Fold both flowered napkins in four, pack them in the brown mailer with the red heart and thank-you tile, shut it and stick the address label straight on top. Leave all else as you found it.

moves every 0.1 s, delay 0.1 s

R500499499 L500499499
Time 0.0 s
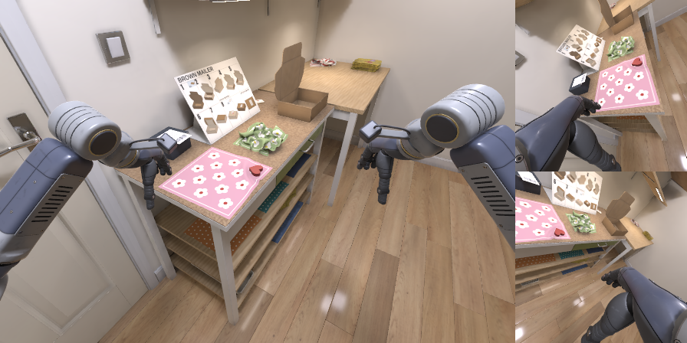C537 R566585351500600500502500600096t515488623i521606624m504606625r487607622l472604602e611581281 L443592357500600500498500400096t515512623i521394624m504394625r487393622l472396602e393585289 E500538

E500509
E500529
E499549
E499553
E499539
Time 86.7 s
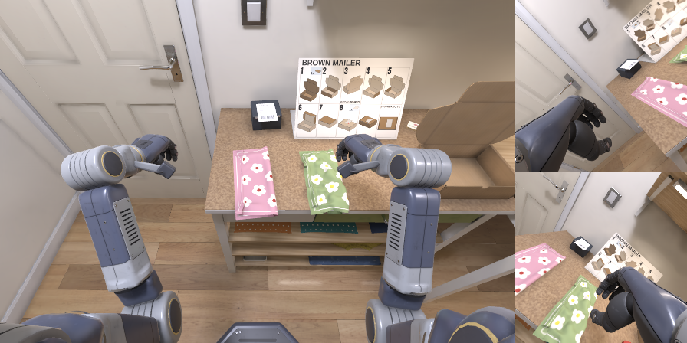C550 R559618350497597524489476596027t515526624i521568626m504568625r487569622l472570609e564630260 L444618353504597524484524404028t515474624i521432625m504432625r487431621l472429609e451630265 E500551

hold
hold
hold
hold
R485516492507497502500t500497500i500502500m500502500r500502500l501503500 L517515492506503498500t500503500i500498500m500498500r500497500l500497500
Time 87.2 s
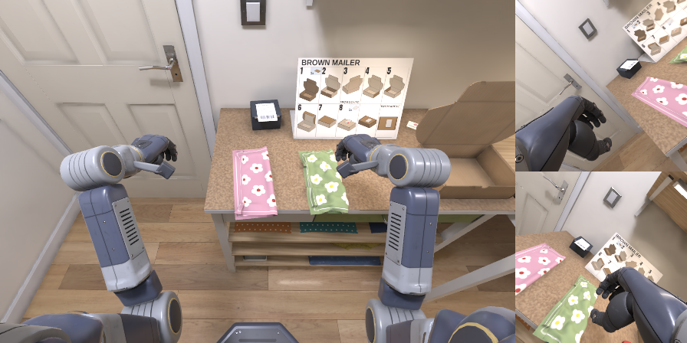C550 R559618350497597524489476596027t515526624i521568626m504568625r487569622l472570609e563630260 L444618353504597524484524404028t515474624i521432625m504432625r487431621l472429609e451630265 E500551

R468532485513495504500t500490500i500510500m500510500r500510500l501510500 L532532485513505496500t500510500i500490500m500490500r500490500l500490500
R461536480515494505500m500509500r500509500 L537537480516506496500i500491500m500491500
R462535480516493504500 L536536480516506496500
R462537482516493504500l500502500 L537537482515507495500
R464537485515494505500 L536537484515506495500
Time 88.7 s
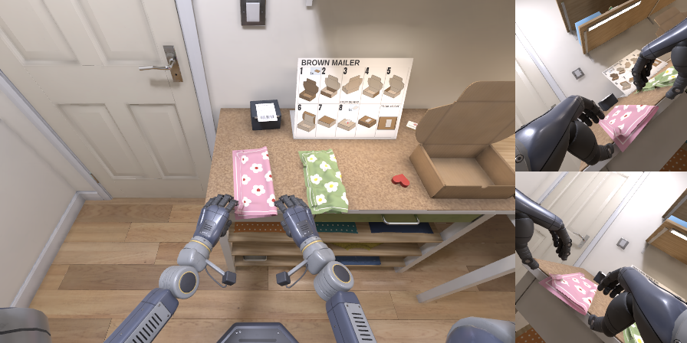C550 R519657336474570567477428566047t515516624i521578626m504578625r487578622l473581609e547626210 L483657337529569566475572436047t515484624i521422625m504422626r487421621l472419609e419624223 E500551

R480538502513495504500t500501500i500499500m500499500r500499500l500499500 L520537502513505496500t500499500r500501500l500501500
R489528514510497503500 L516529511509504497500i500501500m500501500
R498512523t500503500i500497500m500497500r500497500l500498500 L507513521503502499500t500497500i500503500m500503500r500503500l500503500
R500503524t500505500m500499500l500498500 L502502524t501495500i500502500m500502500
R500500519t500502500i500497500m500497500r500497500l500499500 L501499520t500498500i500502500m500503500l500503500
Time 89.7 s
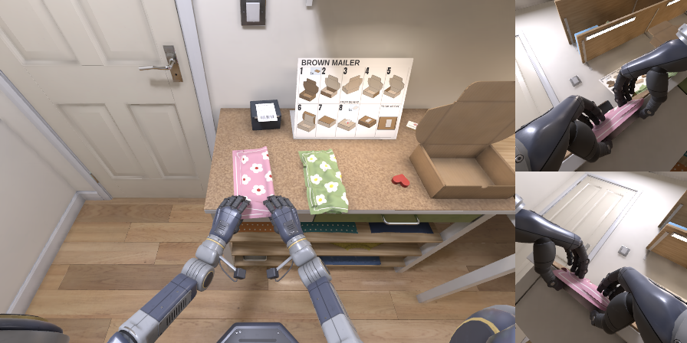C550 R511669347467557575477418552033t515524624i521571625m504573625r487570622l473572609e545631226 L491669347536557573474582449034t515476624i521428625m504427625r487430621l472428609e426630238 E500551

R500497498t500503500i500495500m500495500r500496500l500495500 L501497497t500497500i500504500m500505500r500505500l500505500
R499497497m500495500 L501497497t500496500i500504500m500505500
R499497497t500503500i500495500m500495500r500495500l500496500 L501497497i500504500m500505500r500505500l500505500
R500497497t500503500i500495500m500495500 L501497498t500497500i500504500m500504500
R500497497i500495500m500495500r500495500l500495500 L501497498t500496500i500504500m500505500r500505500l501505500
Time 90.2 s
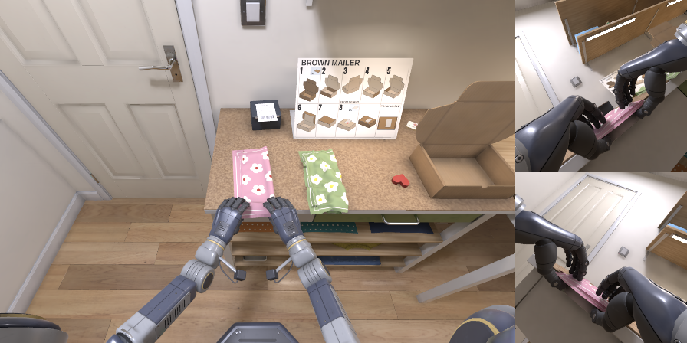C550 R511668345467557575477418552025t515526624i521566625m504567625r487566622l473567610e544631225 L491668346536557573475582449024t515473624i521433625m504434625r487435621l472433609e425629237 E500551

Rt500503500i500495500m500495500 L501497497i500504500
R499499498t500503500i500495500m500495500r500495500l500495500 L501498497t500496500i500504500m500505500r500505500l500505500
R499499497t500503500i500496500m500495500 L501499498t500496500i500505500m500504500
Rt500504500i500494500m500495500r500494500l500494500 L501500497t500496500i500505500m500505500r500505500l500505500
R500500498i500494500m500495500r500494500l500494500 L501500497t500496500i500505500m500505500r500505500l500505500
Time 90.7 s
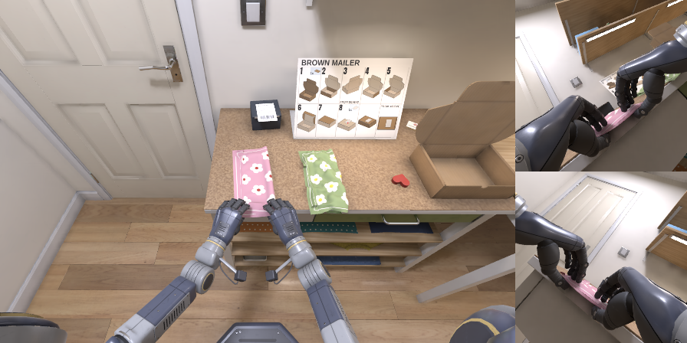C550 R510667345467557575477418552014t515530624i521559626m504560625r487559622l472561610e543630223 L491667345536557574475582449013t515468624i521439625m504441625r487441621l472439609e424629237 E500551

R500501497t500504500i500494500m500495500r500494500l500494500 L501500498t499496500i500505500m500505500r500505500l500505500
Rt500504500i500494499m500495500r500494500l500494500 L501500498t499496500i500505500m500505500r500505500l500505500
Rt500504500i500493498m500495499r500494500l500494500 Lt500496500i500505500m500506500r500505500l500505500
Rt499505500m500494499 Lt500495500i500506499m500507499r500505500l500505500
Rt499506500i500497499m500493499 L500501499t500494500i500507499m500503499
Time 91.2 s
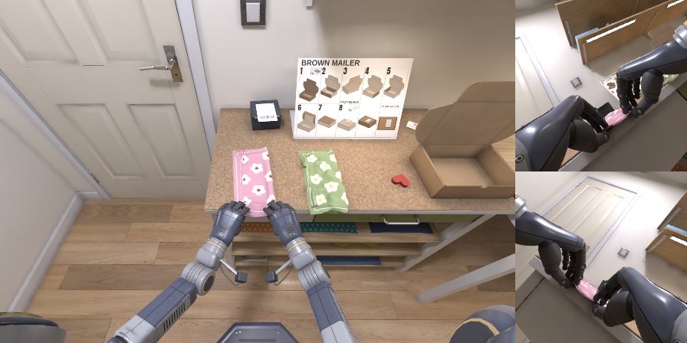C550 R510667344467557575477418552004t516535624i521553626m504554626r487551622l472552610e543630223 L492667344536557574475582449001t515462624i521446626m504446626r487449622l472447609e424629237 E500551

Rt500507499 Lt500492499
Rt500508499m500498498 Lt500493499i499503499m501505498
Rt500507498i499496499m500496498 Lt501488496i499506498m501508497
Rt501513496i499493497m501494497 Lt502481493i498510496m501510496
Rt502518493i498489496m501492497 Lt502479491i499512495m500510495
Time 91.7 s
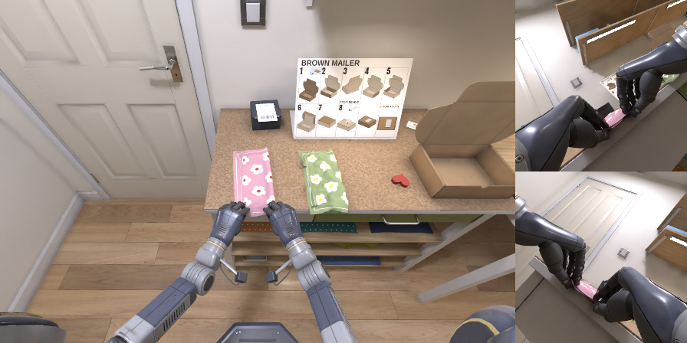C550 R510667344467557576477418552000t515537625i522553626m504552627r487548623l472549610e543630223 L492667344536557574475582449000t515461626i521447626m504447627r487451622l472451609e424629237 E500551

Rt502521492i499488495m501491496
Lm501510495
hold
hold
hold
R499491493494500500500 L500492494494500500500
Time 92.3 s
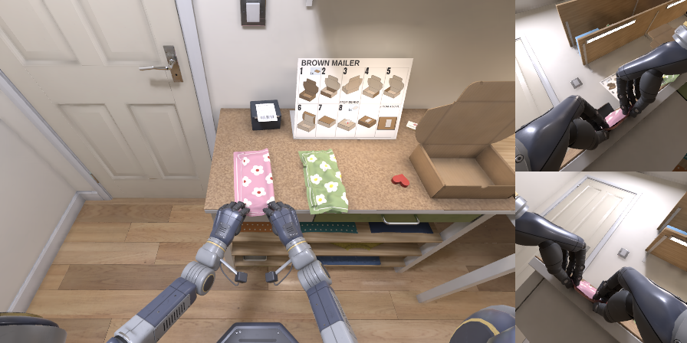C550 R510667344467557576477418552000t515538625i523551626m504552627r487548623l472549610e543630223 L492667344537557574475582449000t515461625i522448626m504447627r487452622l472451609e424629237 E500551

R499481487490500500500 L500481488490500500500
R500476485491500500500 L500476484490500500500e491493481
R500478484492500500500 L501478484492500500500e497495480
R500479485492500500500 L501480485493500500500e506496477
R501480486492500500500e520496488 L501480485493500500500e515497473
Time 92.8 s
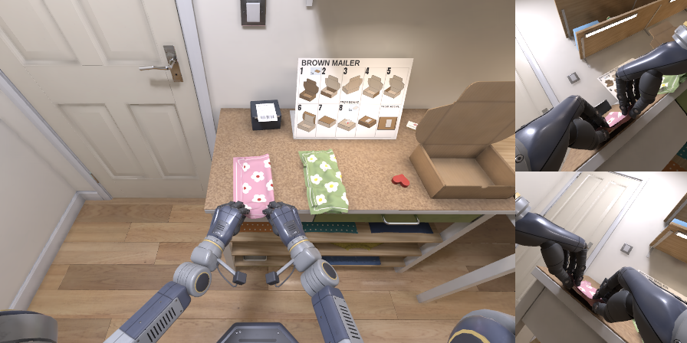C550 R510659338467567567477426563000t516538625i523551626m504551626r487547622l472549610e545627214 L492659338536567565474574438000t515460625i522448626m504449627r487453622l472451609e421627229 E500551

R501481487494500500500e516496490 L501481486493500500500
R501483489495500501500e509496491 L500483489494500500500
R500483490495500501500 L500483491495500500500
R499482489494500500500 L500482490495500500500
R499480488493500500500 L499479488494500500500
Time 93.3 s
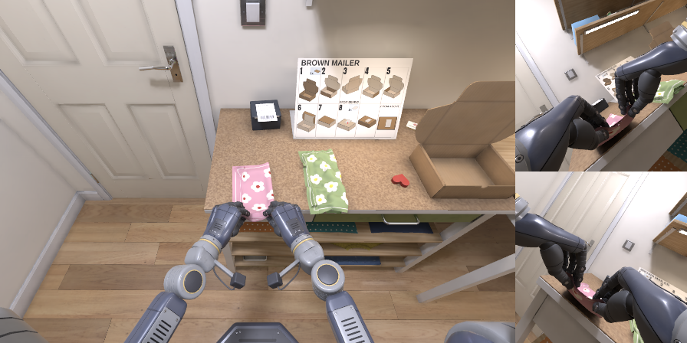C550 R509649331466574559477433571000t516538625i523551626m504551626r487547622l472549610e551625208 L492649331536574557474566430000t515460625i522448626m504449627r487453622l472451609e433625214 E500551

R499474486491500500500 L499472486491500500500
R499465485487499500500 L500464486487500500500e528499496
R500466497485500500500 L500467497484500499500
R501479519483500500500 L499480519483500500500
R502492530485500500500 L499492530485500500500
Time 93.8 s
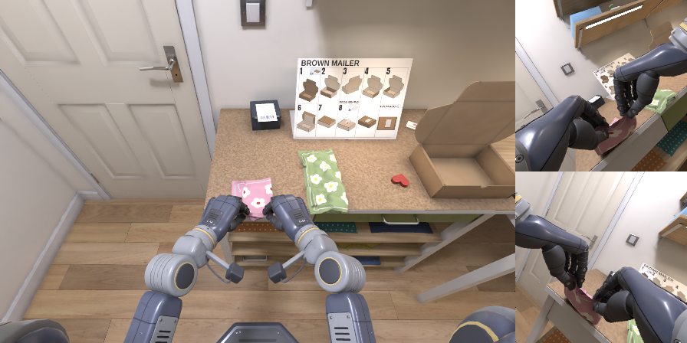C550 R509633325466584543478449583000t515540625i523551626m504549625r487547622l472549610e534622208 L492633326536584541474551418000t515460625i522448626m504449627r487453622l472451609e448625212 E500551

R503500519491501499500 L499498520
R501501504 L500500504498500500500
hold
hold
hold
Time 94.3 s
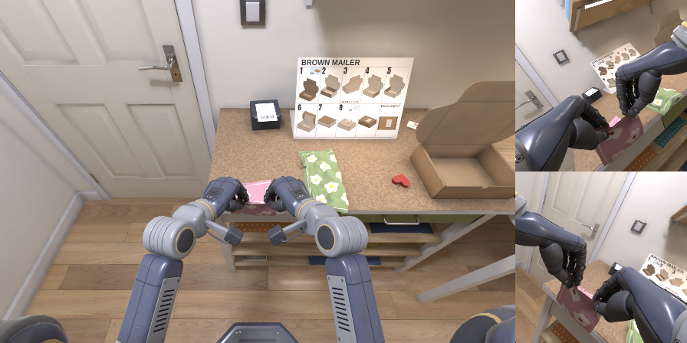C551 R510632332467589530478462590000t515540625i523551626m504549625r487547622l472549610e541630223 L491632332535589529474539412000t515460625i522447626m504449627r487453622l472451609e447631227 E500551

L500501502
R501501502 L500501503
R500500501
hold
hold
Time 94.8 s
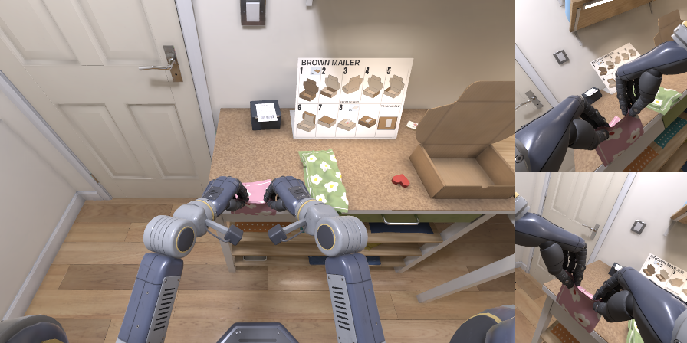C550 R510632332467589530478461590000t515540625i523551626m504549625r487547622l472549610e542630225 L491632333535589529474539412000t515460625i522447626m504449627r487453622l472451609e447631228 E500551

hold
hold
L500500500
hold
hold
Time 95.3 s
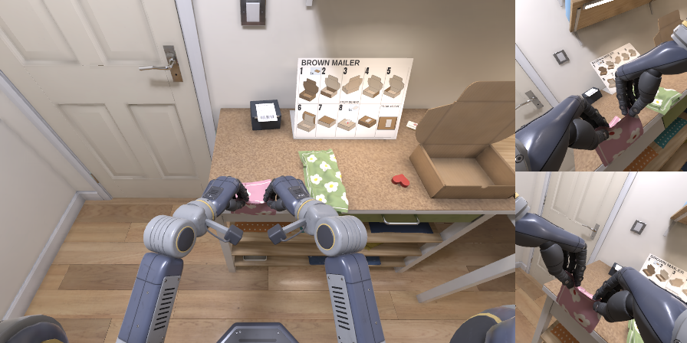C550 R510632333467589530478461589000t515540625i523551626m504549625r487547622l472549610e542630225 L491632333535589529474539412000t515460625i522447626m504449627r487453622l472451609e447631228 E500551

hold
R500499501499500501500e500501504 L501500501499500500500
R500501511495500501500e519507526 L501501510495500500500
R500504521491499500500 L500503521491500500500
R502505526489500499500 L500503526489500500500
R502505526488500500500e551493560 L501503527488500501500
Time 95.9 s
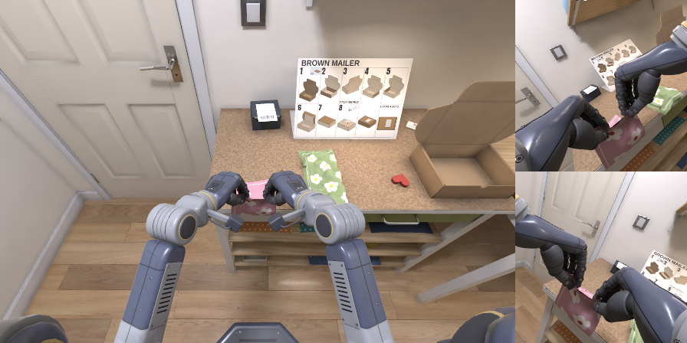C550 R510632338466591524478467592000t515540625i523551626m504549625r487547622l472549610e553633237 L492633338535591523474533409000t515459625i522447626m504449627r487453622l472451609e446633239 E500551

R499508528485500500500e536485563 L499508529484500500500
R496514533480500500500 L496516533479500500500
R496524536476500500500 L495526535476500500500
R496535536474500500500 L495535535475500500500
R497537531475501500500 L495537530475500500500
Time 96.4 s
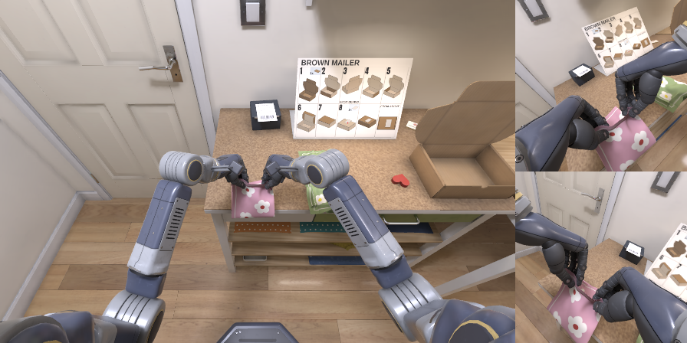C550 R509639351466594496478496597000t515540625i523551626m504549625r487547622l472549610e573623272 L491639352534594494473504404000t515459625i522447626m504449627r487453622l472451609e441628269 E500551

R497532525477501500500 L496533524477500500500
R498527517481500500500i497489496 L497528516480500500500t502481493
R499524510485500500500 L497524510484499500500
R500516505t501516494i497491496m500496498r500501500l500501500 L499516505t502484494i498510496m500507496r500499500l500499500
R500506502503501500500t501510497i499496498m500499499r500503500l500503500 L500506502503500501500t501490497i498506498m500504498r500498500l500498500
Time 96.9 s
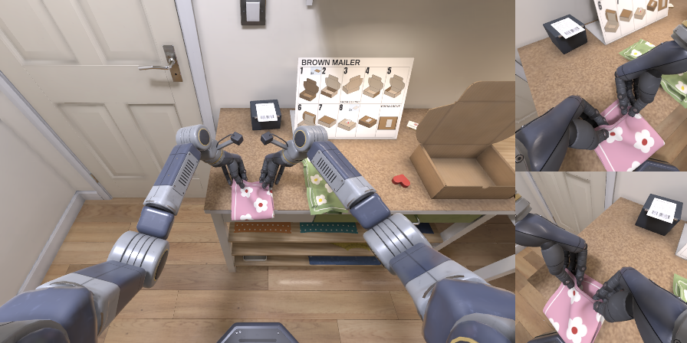C551 R508656363464583456478538590000t515540624i522551626m504549625r487547622l472549610e567609293 L490656364534582454473462411000t515459625i522447626m504449627r487453622l472451609e443616291 E500551

R500500501510501500500t501496500i500506500m500509500r500511500l499510500 L500500501510500501500t500504499i499495499m500493498r500493499l500488501
R500499501513500500500t501494500i500507500r500509500l501508500 L501499501513500500500t500506500i500495499m501493499r500493500l500490500
R500499502515500500500t500491500i499508499m501511500r500511500l500511500 L501499502516500500500t500508500i500494499m501492499r501492500
R500500503518500500500r500506500e509514481 L501499502518500500500t500507500i500494500m500494500r500493501l501495499
R499501504521500500500t500493500i500506500m500507500r500508500l500508500 L501501504520500500500t500508500i500493500m500493500r500491500l500492500
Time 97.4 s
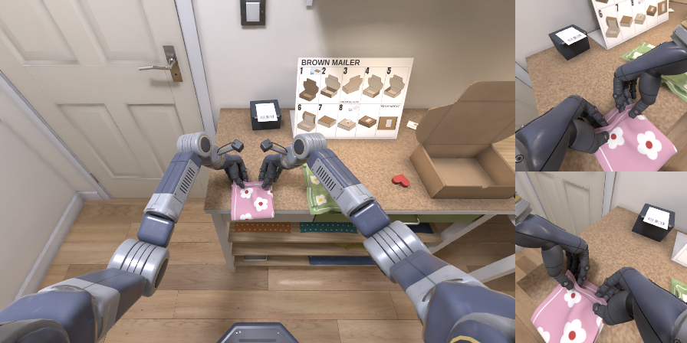C550 R507659366464587466478528593004t515537624i521557626m504556625r487556622l472557610e568614288 L490659367534587464473472408004t515462624i521443625m504443625r487446621l472441610e442620286 E500551

R499502507522500500500t500496500m500503500r500504500 L501502507522500500500t500504500i500496500m500496500l500495500
R499502509522500500500t500493500i500507500m500507500r500507500l500507500 L500502510522500500500t500507500i500493500m500493500r500491500l500492500
R501501511521500500500t500498500i500502500m500502500r500502500l500502500 L499501511521500500500t500502500i500498500m500498500r500496500l500498500
R503493510518500500500t500495500i500505500m500505500r500505500l500505500 L496493510518500500500t500505500i500495500m500495500r500495500l500495500
R505481508513500500500t500499500i500501500m500501500r500501500l500501500 L494481508513500500500t500501500i500499500m500499500r500499500l500499500
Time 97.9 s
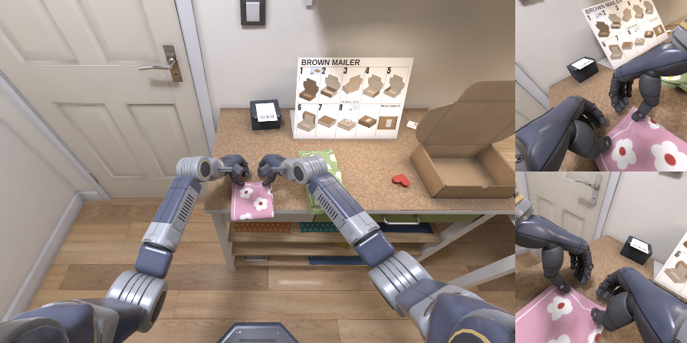C550 R507660373465594506478486597024t515527624i521567625m504567625r487567622l472569610e569622276 L490660373534594504473514405024t515472624i521434625m504433625r487433622l472431609e442627273 E500551

R512469502508502498500t500491500i500509500m500509500r500509500l500509500 L489470502508498501500t500509500i500491500m500492500r500491500l500491500
R521463494503504495500i500507500 L482464495504496504500m500493500
R527465483501504493500e509502489 L477466484501495507500i500494500
R531473473501504492500 L475473473500495508500
R532483465501505493500 L475482465501496508500
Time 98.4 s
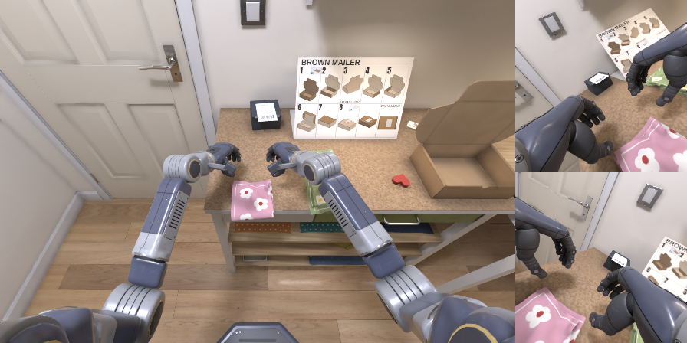C551 R515646374471594520480474595040t515520624i521574626m504575625r487575622l472577610e572624270 L484647374530594519476526407039t515480624i521426625m504426625r487425622l472423609e441629268 E500551

R530489460500505493500 L476488461501496507500
R530492459500505492500 L477491459500495507500
R530493459500505492500 L477493459500495508500
R530493459500504492500 L477493459500495508500
R530493459500504492500 L478493458500495508500
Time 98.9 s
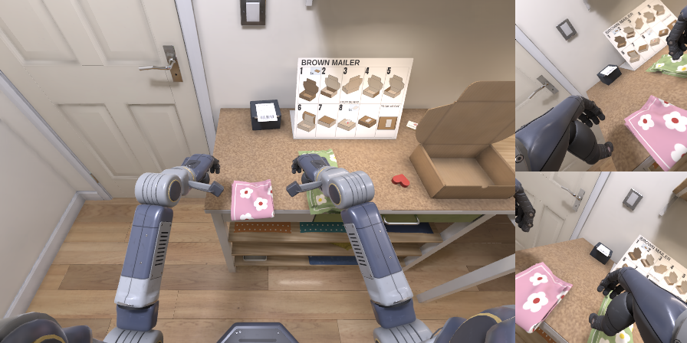C550 R534638352488596524487474596042t515518624i521575626m504576625r487576622l472578610e564632249 L468638354513596523482525405042t515482624i521425625m504425625r487424622l472422609e444633250 E500551

R522496469499503494500 L483495469500497506500
R509499485499501497500 L492498486
hold
hold
hold
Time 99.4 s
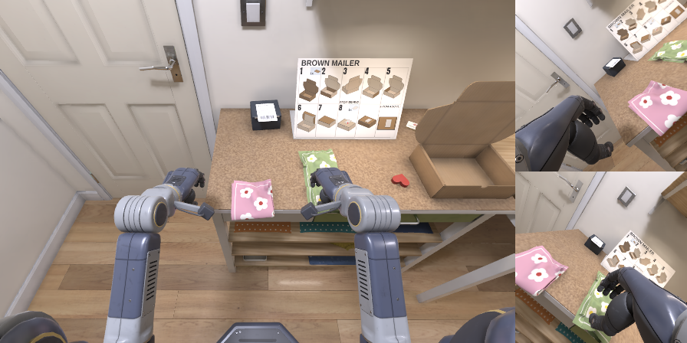C550 R543636340497597525489475596042t515518624i521575626m504576625r487576622l472578610e551633237 L460636342504597524484525404042t515482624i521425625m504425625r487424622l472422609e447633239 E500551

hold
hold
R499499497 L501499496
R499499497 L501499496
R500499497
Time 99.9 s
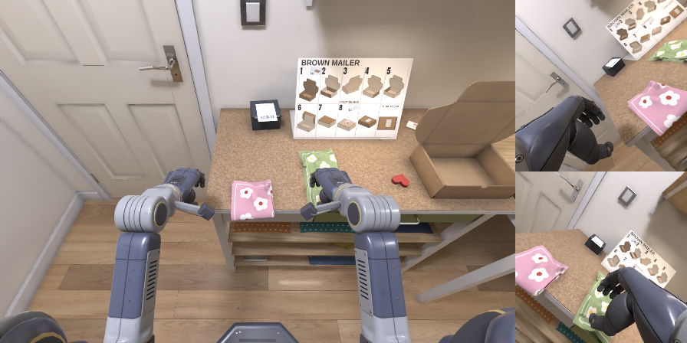C550 R543636339497597524489476596042t515518624i521575626m504576625r487576622l472578610e551633236 L460636341504597524484524404042t515482624i521425625m504425625r487424622l472422609e447633239 E500551

hold
hold
hold
B500494500
B500483500
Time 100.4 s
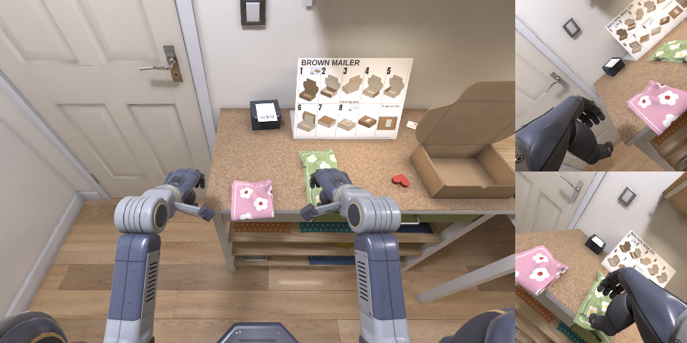C550 R543636339497597524489476596042t515518624i521575626m504576625r487576622l472578610e551633236 L460636341504597524484524404042t515482624i521425625m504425625r487424622l472422609e447633238 E500551

B500469500
B500457500
B500448500
B501442500
R500499499 B501440500
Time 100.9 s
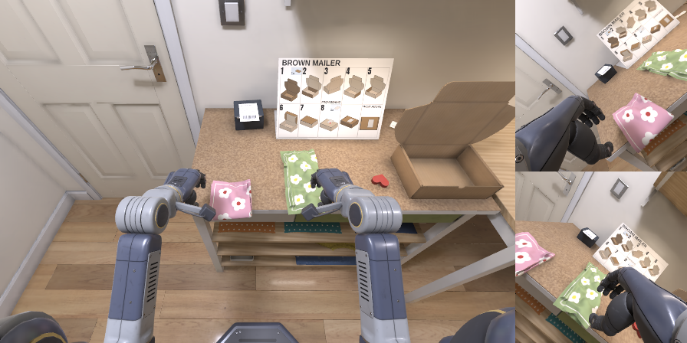C550 R543636339497597524489476596042t515518624i521575626m504576625r487576622l472578610e547633236 L461636341504597524484524404042t515482624i521425625m504425625r487424622l472422609e444633238 E500551

B500441500
B500446500
B500453500
B500463499
B500475499
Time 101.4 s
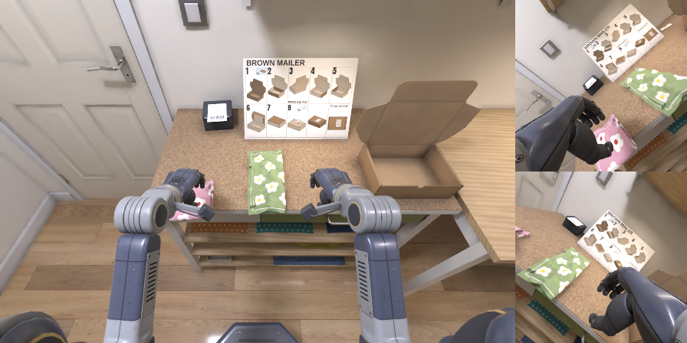C550 R542636339497597524489476596042t515518624i521575626m504576625r487576622l472578610e547633236 L460636341503597524484524404042t515482624i521425625m504425625r487424622l472422609e443633238 E500551

B500489500
hold
hold
hold
hold
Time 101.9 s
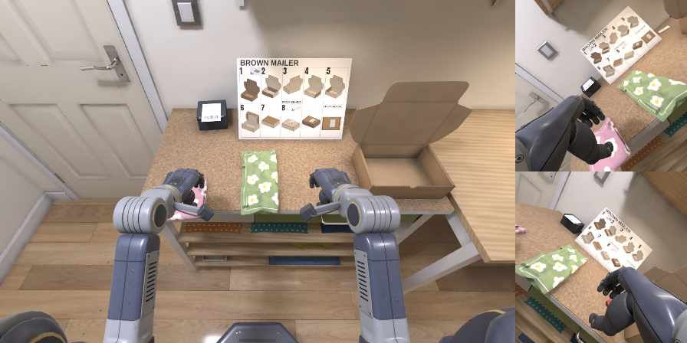C550 R543635339497597524488476596042t515518624i521575626m504576625r487576622l472578610e552633236 L460636341504597524484524404042t515482624i521425625m504425625r487424622l472422609e448633238 E500551

hold
hold
hold
hold
R487509495507497502500t500498500i500502500m500501500r500502500l500502500e471495474 L512510495507503498500t500502500i500498500m500498500r500499500l500498500
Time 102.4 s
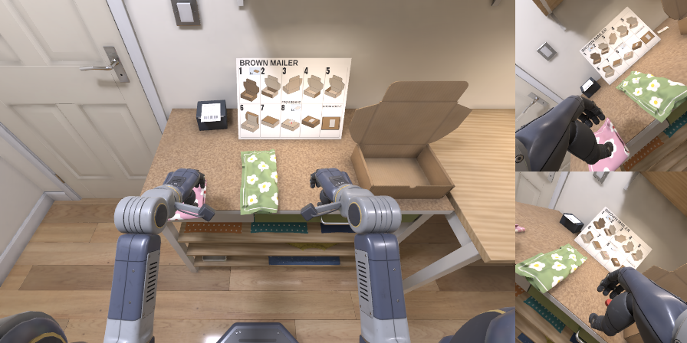C550 R543636339497597524489476596042t515518624i521575626m504576625r487576622l472578610e551633236 L460636341504597524484524404042t515482624i521425625m504425625r487424622l472422609e447633238 E500551

R476520491514494505500e450487451 L525521490514506496500
R472525486517493505500e456481447 L529524486517507495500
R472524486518493505500 L529524487518507494500
R473525489517493505500 L529525489517507494500
R480521493514495503500 L522521492514505496500
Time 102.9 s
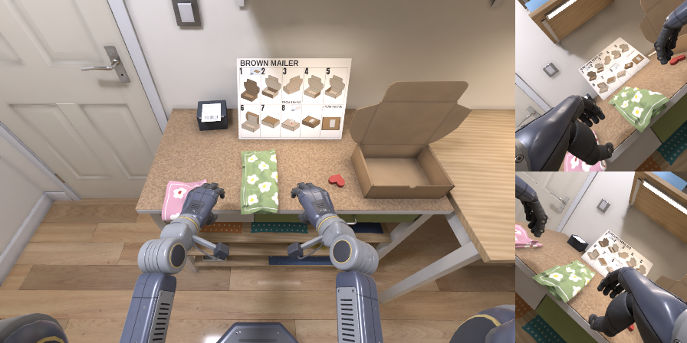C550 R531645336487588545481453586045t515517624i521577626m504577625r487578622l472579610e534626216 L473645337515588545477547415045t514483624i521423625m504423625r487423622l472421609e451628217 E500551

R488514495509497502500 L514514496509503498500
R491509497507498502500 L510509497506502498500
R491508497506498502500 L509508497506502498500
R491508497506497502500e521502499 L509509496506502498500
R491508497506497502500e518501500 L509509496506502498500
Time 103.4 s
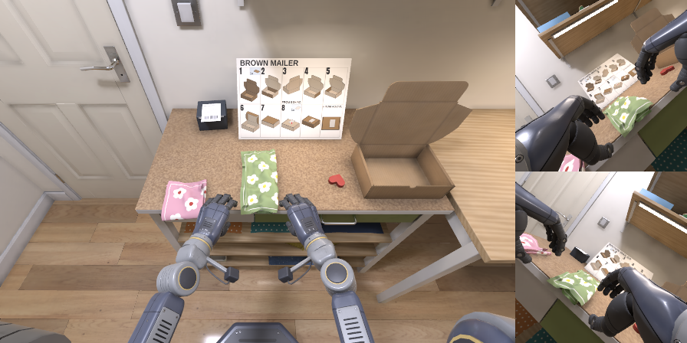C550 R522653333479577560478436574045t515517624i521577626m504577625r487578622l472579610e544624208 L482654334524577559475564427045t514483624i521423625m504423625r487423622l472421609e441625212 E500551

R491510496505498502500e508500500 L509509497505502499500
R492510497505498501500e495500500 L509508497505502499500
R491512499507497502500e483500502 L509512499507503498500
R490517501509496503500 L511518501510504497500
R489520503511496503500 L512521503511505497500
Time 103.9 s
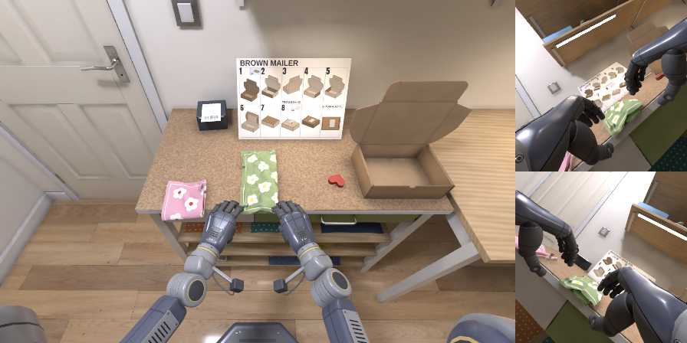C550 R517660333473569567477427565045t515517624i521577626m504577625r487578622l472579610e545625208 L487660334529569567475573436045t514483624i521423625m504423625r487423622l472421609e424625220 E500551

R490521504512496503500 L513521503511505497500e499507524
R493516512509497503500 L511516511508504497500
R498507526 L506507526504502499500
R500502531501499500500t501503500i500498500m500499500r500498500l500498500 L503502530t501497500i500501500m500501500r500501500l500502500
R500503523t501509499i500495499m500498499r500493500l500494499 L501503521500500500500t501491499i500504499m500502499
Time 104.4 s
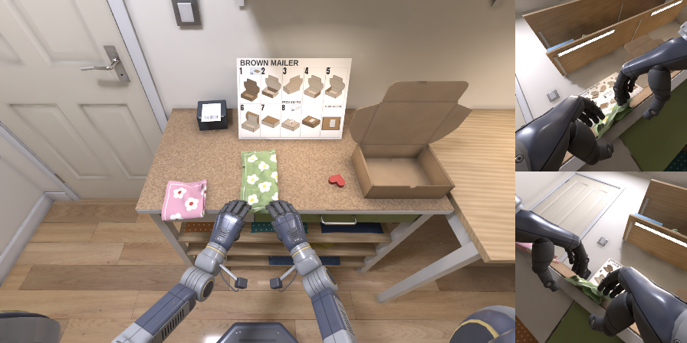C550 R513667342467557575477418552045t515517624i521577626m504577625r487578622l472579610e541629220 L492667343536557574475582449045t515483624i521423625m504423625r487423622l472421609e424629233 E500551

R500506511t500504500i500498500m500499500 L500507511t501497500i500501500m500501500
R500510502t500499500r500501500l500501500 L500510503t500501500m500501500
R500509499t500499500i500500501r500498500l500498500 L500509499t500501500r500505500l500505500
R500503499t500506500i500496500m500498500 Lt500494500i500503500m500501500
R499499498t501509499i500495499 L500499498t500496500i500504500m500505500
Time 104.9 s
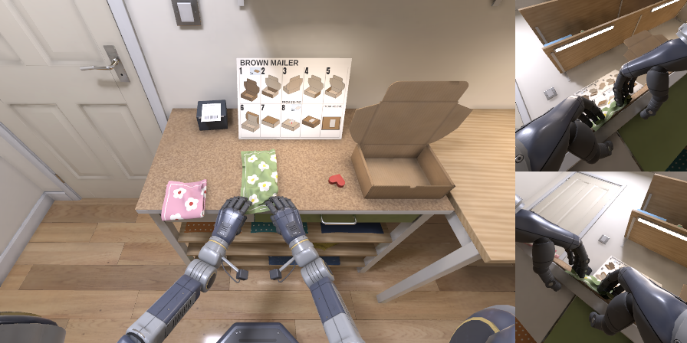C550 R513671347467557575477418552039t515520624i521574626m504575625r487573622l472575609e545631227 L492671347537557574475582449040t515480624i521424625m504425625r487426622l472425609e431631237 E500551

R499497497t500502501i500496500m500495500 L501497497i500504500r500502500
R499497497t500497501i500495500m500495500r500497500l500497500 L501497497t500498500i500504500m500505500r500504500l501503500
R499497497t499496501m500495500 L501497498i500504500m500505500r500503500
R499497497i500495500m500495500r500496500l500496500 L501497498t500497500i500504500m500505500r500505500l500505500
R500497498t500501500i500498500m500498500r500496500l501496500 L501497497t500497500i500504500m500505500
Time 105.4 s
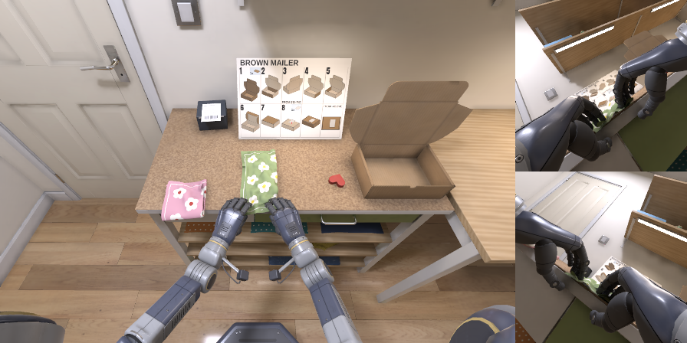C550 R512670346467557575477418552031t515523625i521568626m504569625r487568622l472570609e545631226 L493670346536557574475582449028t515474624i521431625m504431625r487432621l473429609e430631237 E500551

R500497498t500507499i500497499r500495500l501495500 L501497497i500504500m500505500r500505500l500505500
R499497497t500505500i500496500m500497500l500497500 L501497497t499497500i500504500m500505500
R499497497t500506500i500495500m500495500r500495500l500496500 L501497497t499497500i500504500m500506499r500505500l500505500
R499497497t500504500i500496500l500497500 L501497497t500497500i500504500
R500497498t500505500i500494500m500495500r500495500l500495500 L500497498t500497500i500505500m500506500r500505500l500505500
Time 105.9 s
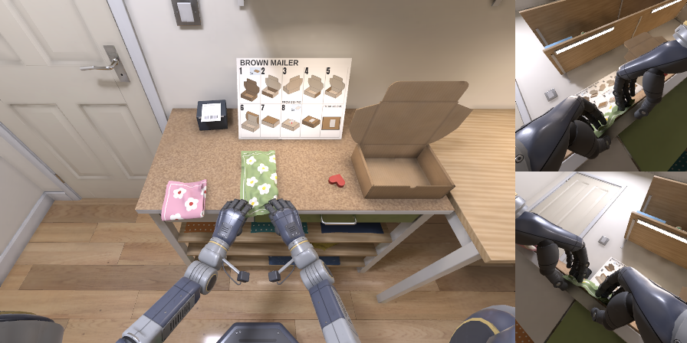C550 R512669345467557575477418552019t515529625i521562626m504564625r487561622l472564609e544630224 L493669345536557574475582449018t515470624i521437625m504438625r487438622l472436609e429630236 E500551

R500497498t500505500m500495500 L501497498t500497500i500505500
R499497497t500505500i500495500m500495500r500494500l500495500 L501497497t500496500i500505500m500505500r500505500l500506500
R499497497t500505500i500494500m500495500r500494500l500495500 L501497497t500496500i500505500m500506499r500505500l500506500
Rt500505500i500494500m500495500r500494499l500495500 Lt500496500i500505500m500506499r500505500l500506500
Rt500505500i500494500m500495500r500494499l500495500 L501499498t500496500i500505500m500506500r500505500l501506500
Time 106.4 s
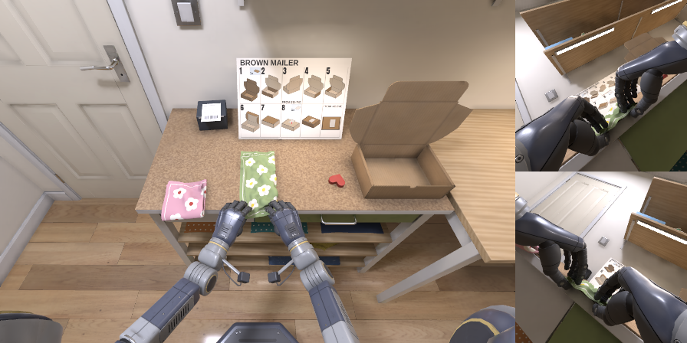C550 R512667344467557575477418552005t515536625i521555626m504557625r487554622l472557609e543630223 L493667344536557574475582449006t515465624i521444625m504445626r487445622l472444609e428630235 E500551

R500499499t500505500i500493499m500495500r500494500l500495500 Lt500496501i500505500m500506500r500505500l500506500
Rt500506500i500493498m500494500l500495500 L500500499t500496500i500506499m500507499r500505500
Rt500508499m500494499l500496500 Lt500495500i500507499m500502499r500504500
Rt500506499i500497499m500497499 Lt500493499
Rt501513495i499493497m500496497 Lt500492499
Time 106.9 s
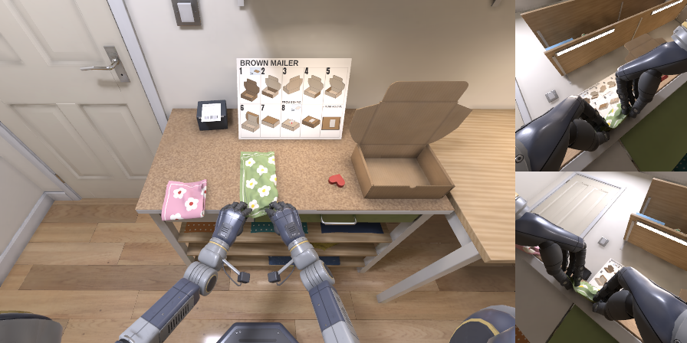C550 R512667344467557575477418552000t515537626i522551626m504552627r487549623l472550609e543630223 L493667344536557574475582449000t515462625i522448626m503447627r487452622l472451609e428630235 E500551

Rt501520493i498489496m500494497 Lt500494499i499503499m501504498
Rt502523491i498487495m500493496 Lt501489496i499507497m501506497r501502499
Lt501489496
Lm500506498
hold
L500501499
R499494495496500500500 L500494495496500500500
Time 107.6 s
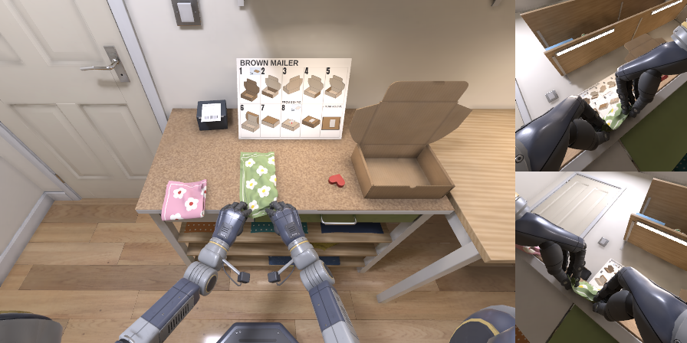C550 R512667344467557575477418552000t515538626i521550626m503552626r487549623l472549609e543630223 L493667344536557574475582449000t515463626i522450625m504448626r488452622l472451609e428630235 E500551

R499483489491500500500 L500483490491500500500
R499476485490500500500 L500476486490500500500t501486496i499506498
R500476483492500500500 L501476483492500500500t501485495i499507497m501504498e495494481
R501478484493500500500 L501478483493500500500t502484495e501495479
R501480485492500500500e524495486 L501480484492500500500t502483495i498509497e512496475
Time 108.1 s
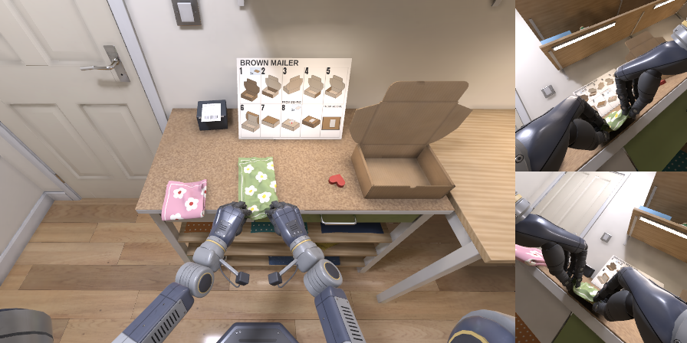C550 R511659338467566567476425562000t515538626i521550626m503551625r487547622l472549609e544627214 L493659338536566566474575439000t514462625i522450626m504450626r488454621l472451609e424627228 E500551

R500481486493500500500e529496490 L501480486493500500500t502483494i498510496m500505497
R500481488495500501500e519496492 L501481489495500500500t502482494i498511496
R500482490495500501500e500495491 L500483490495500500500t502481493i498512495m500506497e524497481
R500482489494500500500 L499482490494500500500t502480492i498513495r500501499
R499479487493500500500 L499479488493500500500t503479492
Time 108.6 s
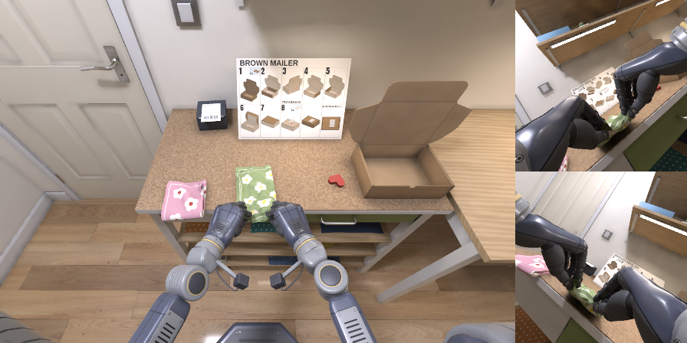C550 R511648330466574558477434571000t515538625i521550626m504549624r487547622l472549609e553625208 L493648330536575556474566429000t514461625i521448626m504450626r488454621l472451609e434626214 E500551

R499474486491500500500 L500473486492500499500t503479492
R499466486488500500500 L501465486488500499500i499513495
R500466494485500500500 L500465494485500500500
R501478513484500500500 L499478514484500500500
R501491529485500500500 L499491529485500500500
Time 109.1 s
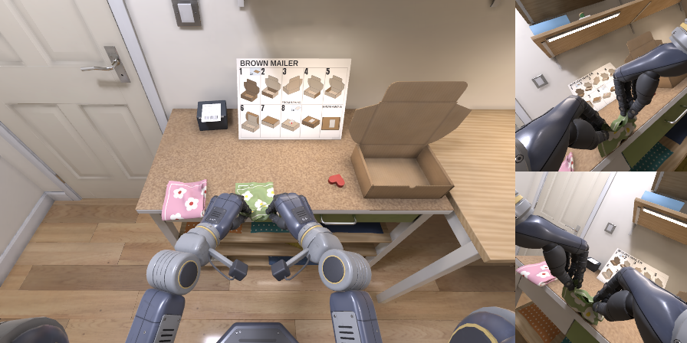C550 R510633325466583543477448582000t515538625i521550626m504549624r487547622l472549609e537623207 L494633325536584541474552418000t514461625i521449626m504450626r488455620l472451609e448625211 E500551

R502498523490501500500 L499498523490500500500
R502500508496501500500 L500499508
hold
hold
hold
